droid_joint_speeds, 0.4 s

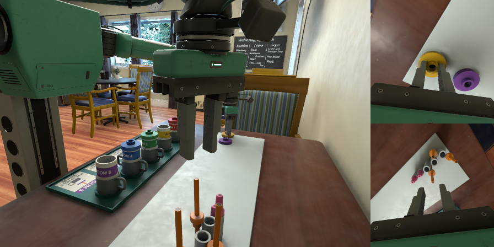R joints 95 39 -95 74 -85 89 -113, 712 -288 217, 0 1 -100, -53 -85 -1, 29. L joints 80 51 -99 85 85 -72 -123, 638 363 29, 0 0 -100, 38 -93 0, 23. Torso joints 603. Base. Camera 791 -539 326, -36 89 -28, 93 38 2

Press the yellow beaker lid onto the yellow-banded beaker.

[0.00, 0.00, 0.00, 0.00, 0.00, 0.00, 0.00, 0.74, 0.15, 0.07, 0.09, 0.12, 0.06, -0.22, 0.02, 0.88, 0.000, 0.000, 0.000, 0.000]
